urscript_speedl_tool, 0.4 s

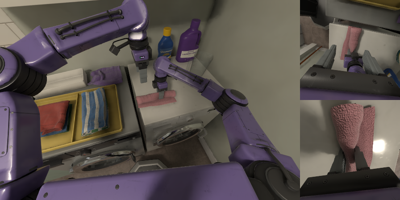R 64 544 418, 4 99 -15, 27 -15 -95, 27. L -39 329 372, 2 100 -7, -28 7 96, 71. Base. Head -5 55. Camera 561, 0 82 57, 100 0 0

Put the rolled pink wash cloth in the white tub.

speedl(in_tool([0.000, 0.000, 0.000, 0.00, 0.00, 0.00]), a=5) # right
rq_move(190) # right
speedl(in_tool([0.000, 0.000, 0.000, 0.00, 0.00, 0.00]), a=5) # left
rq_move(63) # left
set_base([0.000, 0.000, 0.000])
set_head([0.00, 0.00])
